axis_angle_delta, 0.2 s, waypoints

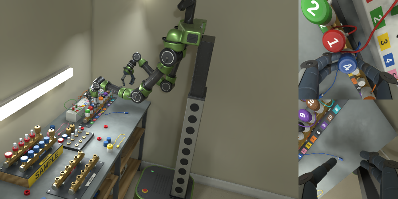R 476 -220 224, 0 0 -100, -65 -76 0, 50, tips 0 -34 146, 12 33 146, -12 33 147. L 663 58 97, 1 -1 -100, 86 -52 1, 27, tips 0 22 144, 12 -22 145, -12 -23 144. Base. Camera -160 1931 1119, 18 -89 -41, -96 -24 10

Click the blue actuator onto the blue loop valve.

right position: 0.2 0.0 -0.1; rotation: -0.19 0.98 0.04 0.2; thumb: 0.0 0.1 0.0; index: 0.0 -0.1 0.0; middle: 0.0 0.0 0.0
left position: -0.2 0.1 -1.8; rotation: 0.19 0.98 -0.06 0.7; gripper: 1.3; thumb: 0.0 -3.6 -2.1; index: 0.0 2.9 -1.2; middle: 0.0 2.7 -1.0
base: 0.0 0.0 0.0
